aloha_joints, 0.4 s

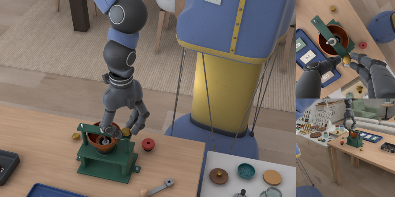R joints 126 25 -129 109 -60 24 21, 731 -123 184, -1 0 -100, -85 52 0, 25, tips 0 -24 177, 15 23 178, -15 23 178. Torso joints 583. Camera 1332 227 925, -68 -31 -67, -41 91 0
[2.208, 0.442, -2.243, 1.909, -1.047, 0.420, 0.359, 0.16, 0.000, -0.024, 0.177, 0.015, 0.023, 0.178, -0.015, 0.023, 0.178, 0.583]

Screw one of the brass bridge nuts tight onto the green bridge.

[2.261, 0.403, -2.328, 1.922, -0.950, 0.441, -0.413, 0.16, 0.000, -0.024, 0.177, 0.015, 0.022, 0.178, -0.015, 0.022, 0.177, 0.583]
